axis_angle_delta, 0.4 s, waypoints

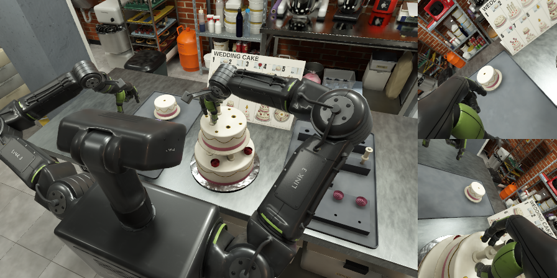R 458 35 272, 5 -2 -100, 70 71 2, 35, tips 15 21 124, 24 71 125, 6 72 125, -10 42 63, -22 40 58. L 438 354 245, -1 -1 -100, -100 0 1, 57, tips 15 2 124, 15 -96 126, 6 -44 74, -10 -40 66, -22 -39 59. Base. Camera -148 -251 826, 64 32 -70, 38 -92 -7

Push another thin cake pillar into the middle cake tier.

right position: 1.0 -2.9 3.8; rotation: -0.03 -0.04 -1.00 0.8; gripper: 3.6; thumb: 0.0 -0.1 0.0; index: 0.0 0.0 0.0; middle: 0.0 0.1 0.0; ring: 0.0 -0.1 0.2; little: 0.1 0.0 0.1
left position: 0.0 0.0 0.0; thumb: 0.1 -0.1 0.0; index: 0.0 0.0 0.0; middle: 0.0 0.0 0.0; ring: 0.0 0.0 0.0; little: 0.0 0.0 0.0
base: 0.0 0.0 0.0
